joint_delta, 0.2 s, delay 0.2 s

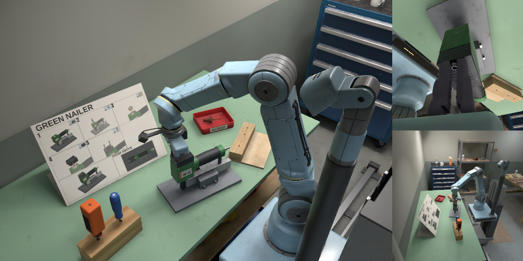R joints -29 13 -12 114 -13 65 110, 443 131 200, -3 1 -100, 91 -41 -3, 7. Torso joints 475. Base. Camera -189 726 1016, 52 -57 -64, -74 -67 0

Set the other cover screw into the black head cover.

R500501500501501497501514
